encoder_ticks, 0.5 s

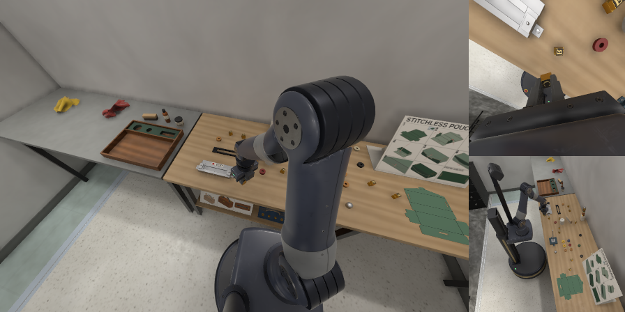R joints -36 33 107 0 39 -14, 356 213 102, 0 0 -100, 76 -65 0, 17. Torso joints 528. Base. Camera 12 172 745, 58 14 -80, 24 -97 0
1642,2426,3271,2045,2495,1894,17,528,0,0,2048

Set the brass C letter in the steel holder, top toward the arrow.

1600,2491,3130,2050,2572,2589,0,528,0,0,2048
